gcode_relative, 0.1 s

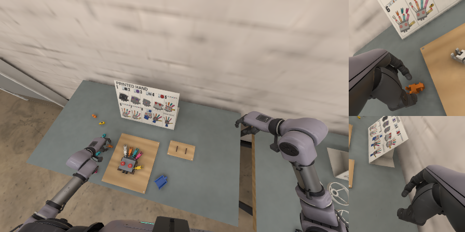R 420 -302 299, 0 0 -100, 71 70 0, 13, tips 15 27 124, 22 66 125, 5 44 74, -11 40 66, -27 38 59. L 293 475 29, 0 0 -100, -100 -6 0, 17, tips 15 -24 125, 22 -69 126, 5 -44 74, -11 -40 66, -27 -37 59. Base. Camera 218 6 843, 39 4 -92, 11 -99 0

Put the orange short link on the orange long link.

T1 G91 G1 X0.0 Y0.0 Z0.0 A0.0 B0.0 C0.0 S13.6
T2 G91 G1 X-0.2 Y0.5 Z-2.3 A0.0 B0.0 C0.0 S10.2
